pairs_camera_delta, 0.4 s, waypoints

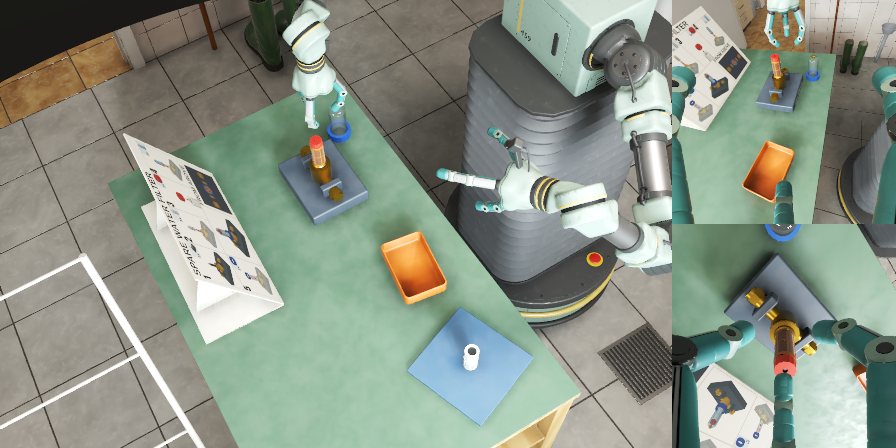R -38 -255 1800, 9 53 84, 71 56 -43, 54, tips 0 -35 147, 30 17 147, -30 17 147. L 256 -98 1488, -64 -29 71, 48 -88 7, 142, tips 0 82 147, 71 -41 147, -71 -41 147. Camera 1603, -9 -53 -84

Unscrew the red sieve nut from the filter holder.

R: position x=-12 y=+45 z=-27 rotation rx=+1.7 ry=+10.1 rz=+16.4 grip=-1 thumb thumb_x=+0 thumb_y=+0 thumb_z=+0 index index_x=+0 index_y=+0 index_z=+0 middle middle_x=+1 middle_y=+0 middle_z=+0 | L: position x=+1 y=-1 z=+0 rotation rx=-0.1 ry=-0.1 rz=+0.0
